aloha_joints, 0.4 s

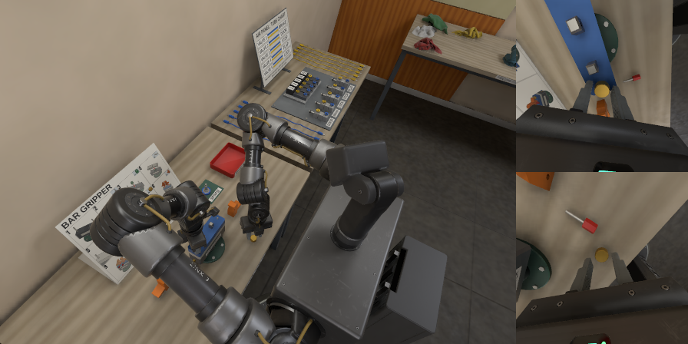R joints 92 10 -126 133 -61 -22 -110, 317 -137 839, 0 0 -100, -68 -73 0, 36. L joints 113 0 -129 111 -47 9 -105, 445 54 935, 0 0 -100, -86 51 0, 34. Torso joints 755. Base. Camera 103 384 1886, 26 -59 -76, -86 -50 9
[1.976, 0.000, -2.245, 1.933, -0.817, 0.165, -1.825, 0.31, 1.603, 0.171, -2.193, 2.325, -1.071, -0.379, -1.919, 0.32, 0.755, 0.000, 0.000, 0.000]

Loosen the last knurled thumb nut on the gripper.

[2.000, -0.019, -2.287, 1.936, -0.762, 0.173, -2.602, 0.17, 1.603, 0.171, -2.192, 2.325, -1.071, -0.378, -1.919, 0.32, 0.755, 0.000, 0.000, 0.000]
